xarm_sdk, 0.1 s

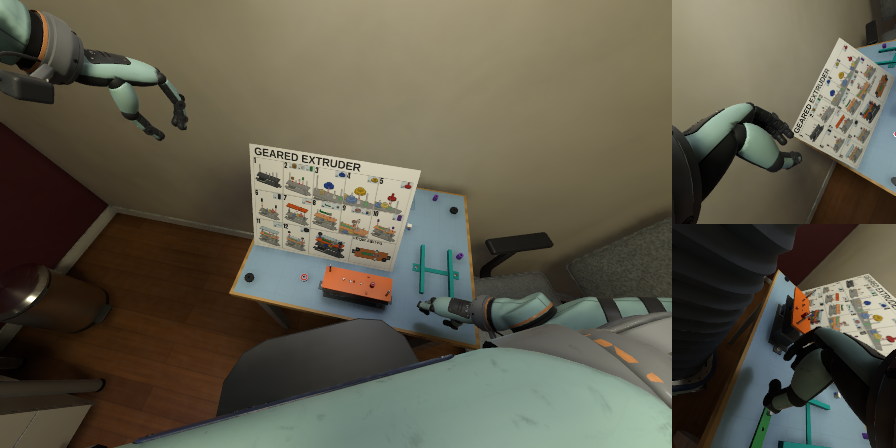R 158 -272 84, 0 2 -100, 68 74 2, 21, tips 13 14 91, 14 59 91, 5 37 63. L 465 159 437, 1 0 -100, -66 75 -1, 20, tips 13 -23 105, 20 -56 105, 5 -56 105. Base. Head -13 54. Camera 96 -17 679, 51 -13 -85, -22 -98 1
right.set_servo_cartesian([157.9, -271.6, 84.4, 179.1, -0.8, 137.5])
right.set_gripper_position(220)
right.move_thumb(13.2, 14.3, 91.1)
right.move_index(14.2, 58.5, 91.4)
right.move_middle(4.8, 36.9, 62.8)
left.set_servo_cartesian([464.6, 158.9, 436.8, -179.7, 0.2, -138.7])
left.set_gripper_position(214)
left.move_thumb(12.7, -22.8, 104.6)
left.move_index(19.9, -55.8, 105.5)
left.move_middle(5.0, -55.6, 105.3)
base.move(0.0, 0.0, 0.0)
head.move(-12.7, 54.4)

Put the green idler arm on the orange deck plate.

right.set_servo_cartesian([154.2, -291.7, 74.1, 178.9, -0.2, 118.6])
right.set_gripper_position(186)
right.move_thumb(13.7, 18.4, 90.8)
right.move_index(14.2, 59.6, 91.4)
right.move_middle(4.8, 37.0, 62.8)
left.set_servo_cartesian([464.3, 158.9, 437.1, -179.6, 0.2, -138.7])
left.set_gripper_position(219)
left.move_thumb(12.8, -22.6, 104.6)
left.move_index(20.0, -56.0, 105.5)
left.move_middle(4.5, -55.3, 105.3)
head.move(-12.7, 54.3)
